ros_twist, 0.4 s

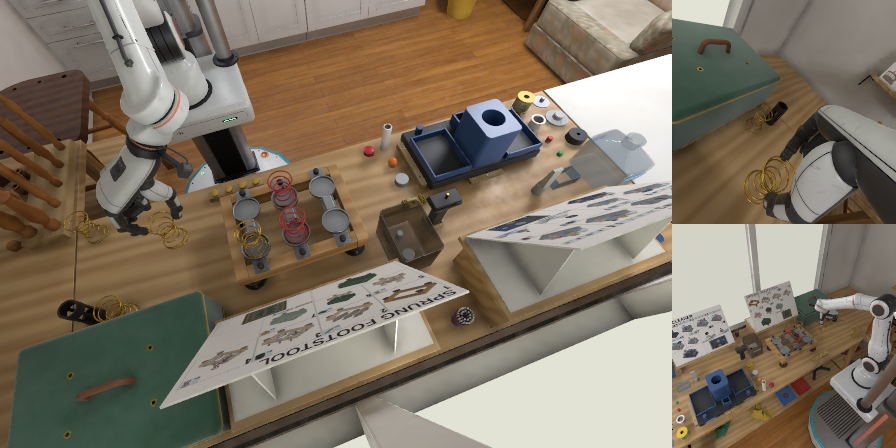R 560 -107 183, 0 -4 -100, 23 -97 4, 36, tips 21 26 177, 21 103 178, 9 64 89, -14 60 80, -31 59 73. Base. Camera 1019 174 798, -44 14 -89, 35 94 -2

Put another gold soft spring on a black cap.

twist: {linear: {x: -0.011, y: 0.237, z: 0.054}, angular: {x: -0.01, y: 0.00, z: -0.01}}
gripper: {position: 0.020}
thumb: {thumb_x: 0.000, thumb_y: 0.000, thumb_z: 0.000}
index: {index_x: 0.000, index_y: 0.000, index_z: 0.000}
middle: {middle_x: 0.000, middle_y: 0.000, middle_z: 0.000}
ring: {ring_x: 0.000, ring_y: 0.000, ring_z: 0.000}
little: {little_x: 0.000, little_y: 0.000, little_z: 0.000}
cmd_vel: {linear: {x: 0.000, y: 0.000}, angular: {z: 0.000}}
